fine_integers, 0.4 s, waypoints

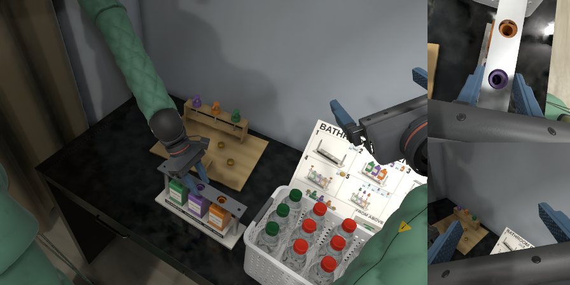R 582 -511 630, 71 67 -21, 68 -59 43, 110. L 552 -195 154, 7 -53 -84, -99 -13 0, 41. Base. Camera 129 -574 896, 55 44 -71, 66 -75 5
58180,-51065,62963,-18977,-13172,-18432,11000,55222,-19480,15354,20371,-17759,5915,4149,0,0,0

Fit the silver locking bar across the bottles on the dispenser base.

58181,-51078,62959,-18973,-13187,-18430,11000,55239,-19448,14331,20372,-17761,5919,3147,4,6,5
